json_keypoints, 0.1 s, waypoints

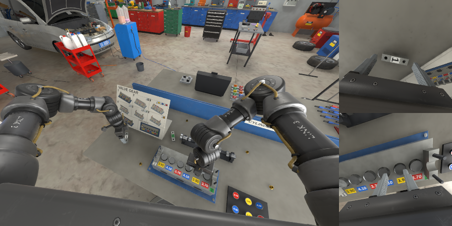R 307 -110 114, 0 0 -100, -32 -95 0, 42. L 501 362 40, 0 0 -100, 95 30 0, 96. Base. Camera 128 8 737, 66 7 -75, 11 -99 0
{"right": {"points": [307.1, -109.4, 233.9, 316.9, -80.6, 113.9, 297.5, -139.0, 114.0]}, "left": {"points": [500.7, 362.7, 159.9, 556.5, 379.5, 39.9, 445.4, 344.9, 39.8]}, "base": [0.0, 0.0, 0.000]}

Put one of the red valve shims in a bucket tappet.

{"right": {"points": [299.9, -133.5, 234.3, 295.8, -103.0, 114.3, 304.2, -164.0, 114.3]}, "left": {"points": [500.3, 362.8, 160.0, 556.1, 379.6, 40.0, 445.0, 344.9, 40.0]}, "base": [-0.1, 0.0, 0.000]}
